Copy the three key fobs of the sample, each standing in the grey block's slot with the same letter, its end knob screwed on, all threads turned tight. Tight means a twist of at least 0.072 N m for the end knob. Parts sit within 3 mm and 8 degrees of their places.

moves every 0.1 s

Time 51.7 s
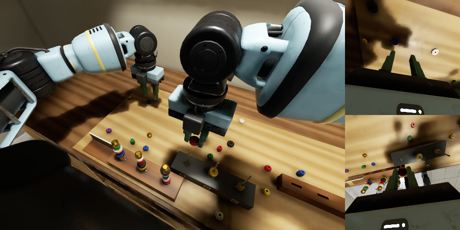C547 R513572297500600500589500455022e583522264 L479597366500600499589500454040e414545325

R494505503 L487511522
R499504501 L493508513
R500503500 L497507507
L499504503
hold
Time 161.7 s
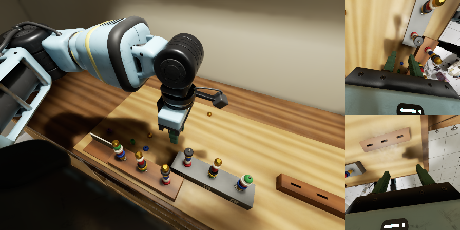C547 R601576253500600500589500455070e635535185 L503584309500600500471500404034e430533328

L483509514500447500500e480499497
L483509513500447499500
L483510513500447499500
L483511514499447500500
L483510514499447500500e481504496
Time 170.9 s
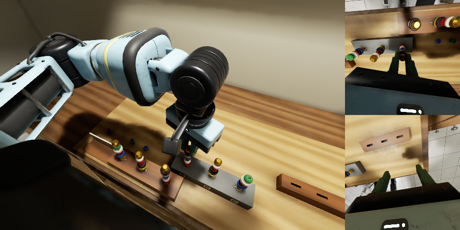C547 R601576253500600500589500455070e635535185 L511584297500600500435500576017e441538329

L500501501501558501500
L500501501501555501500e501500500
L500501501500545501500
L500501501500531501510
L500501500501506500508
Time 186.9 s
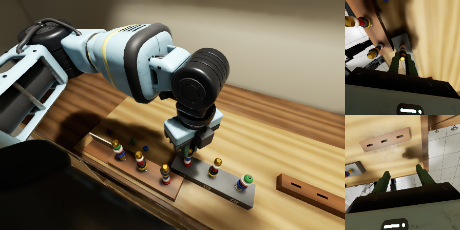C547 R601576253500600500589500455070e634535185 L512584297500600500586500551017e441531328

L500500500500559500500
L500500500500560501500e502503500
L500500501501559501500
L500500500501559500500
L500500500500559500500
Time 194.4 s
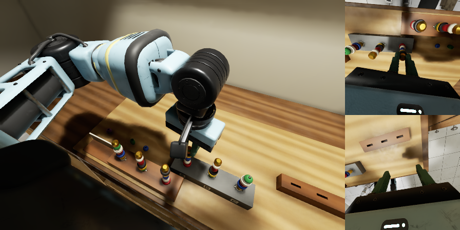C547 R601576253500600500589500455070e634535185 L512585298500600500420500560016e442538329

L499500500500507500500
L500500500500507500500
L500500500500498500500
hold
hold
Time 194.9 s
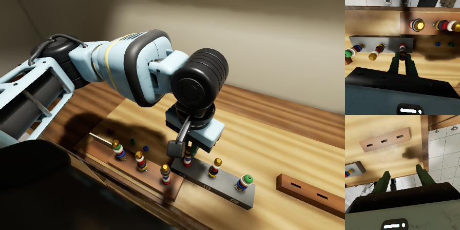C547 R601576253500600500589500455070e634535185 L512585298500600500422500563016e441539329

hold
hold
L500500500500505500500
L500500500500511500500
L500500500500513500500
L500500500500512500500
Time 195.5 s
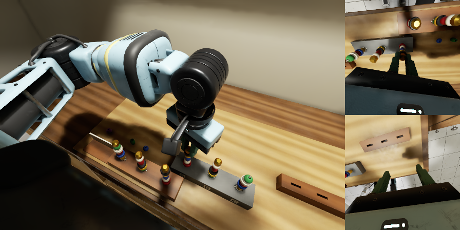C547 R601576253500600500589500455070e634535185 L512585298500600500431500572016e441539329

L500500500500509500500
L500500500500506500500
hold
hold
L500500500500501500517
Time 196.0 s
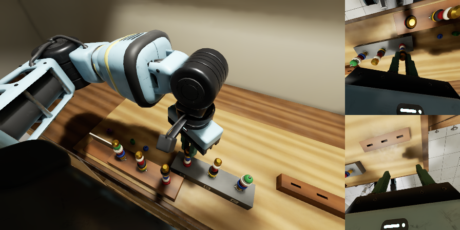C547 R601576253500600500589500455070e634535185 L512585298500600500437500578016e441539329

hold
hold
hold
L500498500
L500491500
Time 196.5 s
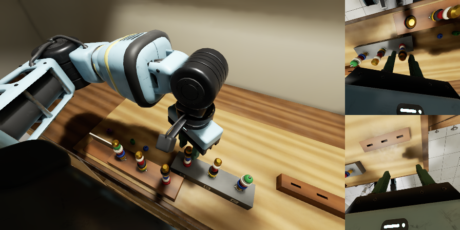C547 R601576253500600500589500455070e634535185 L512584298500600500438500579033e441539329

L500484500500499500500
L501481501500496500500
L502482504500491500500
L505489510500476500500e502488499
L508497517500460500500
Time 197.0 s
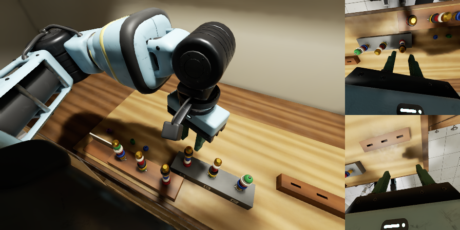C547 R601576253500600500589500455070e634535185 L512576299500600500430500571033e442534329

L510503521500451500500
L511506522500449500500
L511507522500449500500e503499500
L510507522500449499500e502500500
L510507522500449499500e502501500
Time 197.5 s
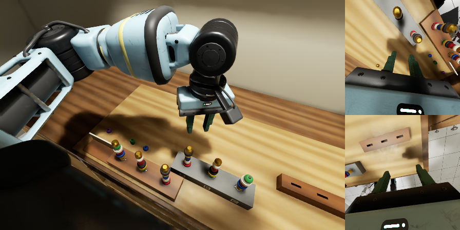C547 R601576253500600500589500455070e634535185 L518578310499600500401499488033e444533328

L511508522500450499500e504502500
L511510522500450500500e508501499
L511510522500449500500
L511509521500449500500
L510511521500449500500
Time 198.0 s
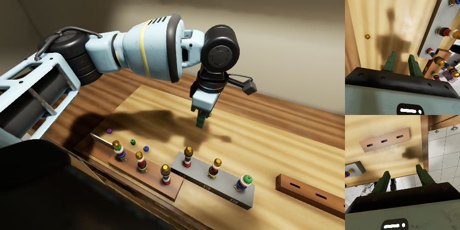C547 R601577253500600500589500455070e635535185 L524584323500600500453500412033e448536328

L510509522501449499500e508504500
L510510522500449499500e508502499
L510510522500450500500e510503498
L511509522500450499500e511502498
L510514521500449500500
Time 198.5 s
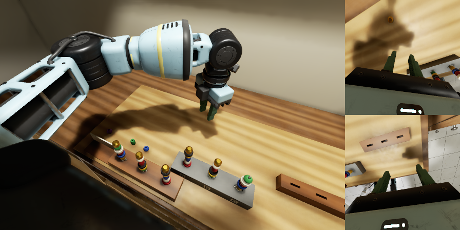C547 R601577253500600500589500455070e635535185 L530591335500600500552500415033e453538328

L511510522500449500500
L511511522500449500500
L511512521501449499500e515505497
L511513521501450499500e515504496
L510512522500451500500e516505494
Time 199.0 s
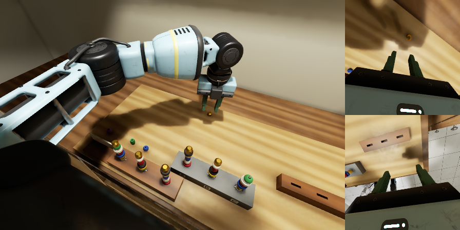C547 R601576253500600500589500455070e634535185 L536596347500600500600500494033e461541326

L509512519500455500500e517506494
L508512516500461500500e515506494
L506510511501473500500
L503507507501485500500
L501504503500494499500
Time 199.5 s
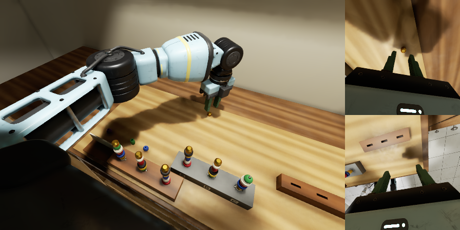C547 R601576253500600500589500455070e634535185 L539602354499600500586501550033e469543323

L500501501500498499500
hold
L500500500
hold
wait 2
L501509501
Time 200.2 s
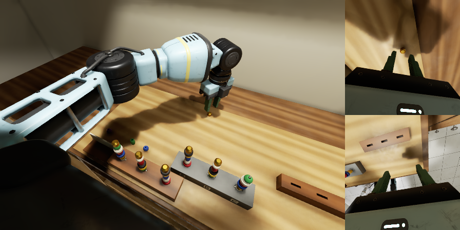C547 R601576253500600500589500455070e635535185 L539602355500600500585500553033e469544323

L501517501
L501521501
L500519501
L500514500
L500508500
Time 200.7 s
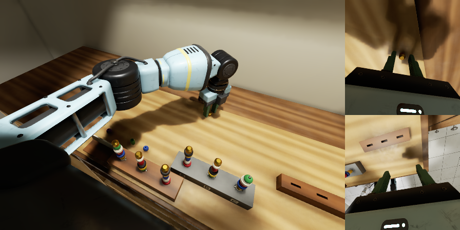C547 R601576253500600500589500455070e634535185 L539611355500600500585500553033e470549322

L501503500
hold
hold
L500500500500500500466
hold
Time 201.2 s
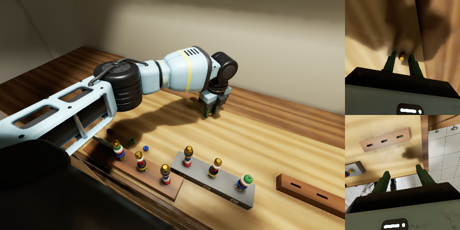C547 R601576253500600500589500455070e634535185 L540612355500600500585500553033e470549322

hold
hold
L500499500
L500493498
L500487495
